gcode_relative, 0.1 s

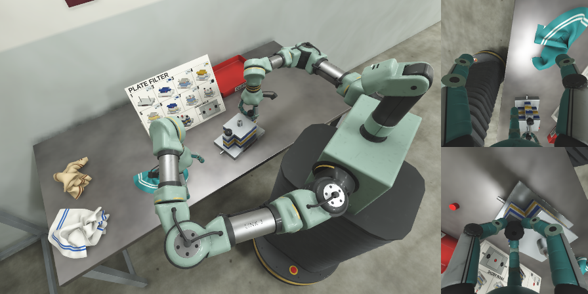R 466 -80 128, 0 -1 -100, 1 100 -1, 29, tips 0 -23 147, 19 11 147, -20 11 147. L 447 362 210, 0 0 -100, 93 38 0, 142, tips 0 82 147, 71 -41 147, -71 -41 147. Base. Camera 83 548 913, 39 -41 -82, -77 -63 -5

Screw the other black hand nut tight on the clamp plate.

T1 G91 G1 X0.0 Y0.0 Z0.0 A0.0 B0.0 C0.0 S34.0
T1 M100 (thumb) 0.0 -1.9 0.3
T1 M100 (index) 1.8 1.3 0.2
T1 M100 (middle) -1.7 1.4 0.3
